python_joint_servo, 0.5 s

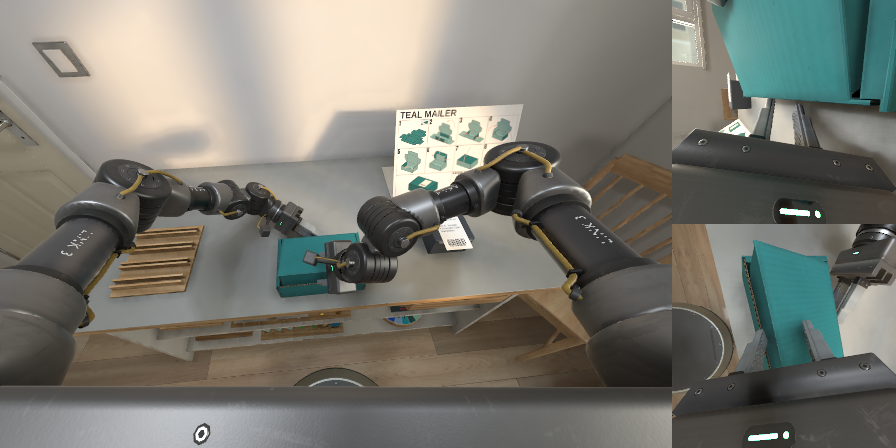R joints 79 11 -104 123 -56 -47 86, 408 37 105, 35 47 -81, 89 9 44, 51. L joints 76 19 -133 59 12 57 -26, 550 63 47, -30 -83 -46, 16 44 -89, 26. Torso joints 776. Base. Head 0 53. Camera 124 0 664, 61 0 -80, 0 -100 0
right.servo_j([1.374, 0.192, -1.824, 2.153, -0.983, -0.825, 1.508])
right.gripper.move(0.051)
left.servo_j([1.328, 0.325, -2.319, 1.028, 0.208, 0.992, -0.453])
left.gripper.move(0.026)
torso.move(0.776)
base.move(0.000, 0.000, 0.000)
head.move(0.002, 0.919)

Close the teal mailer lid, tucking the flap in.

right.servo_j([1.381, 0.229, -1.734, 1.947, -0.984, -0.293, 1.478])
right.gripper.move(0.060)
left.servo_j([1.327, 0.324, -2.320, 1.026, 0.208, 0.994, -0.454])
